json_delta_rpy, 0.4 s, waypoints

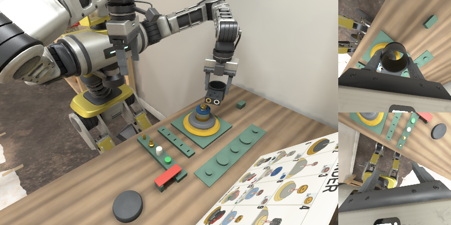R 230 -52 1072, 0 0 -100, 50 -87 0, 92. L 401 211 922, 0 0 -100, 95 30 0, 67. Base. Camera 639 -371 1289, -50 60 -63, 78 63 -1

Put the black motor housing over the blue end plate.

{"right": {"position": {"x": -0.3, "y": -0.4, "z": -0.1}, "rotation": {"roll": 0.1, "pitch": 0.0, "yaw": 0.0}}, "left": {"position": {"x": -7.4, "y": -80.3, "z": 7.7}, "rotation": {"roll": -0.1, "pitch": -0.2, "yaw": -28.8}, "grip": 0.52}, "base": {"forward": -0.1, "left": 0.0, "turn_left": 0.0}}
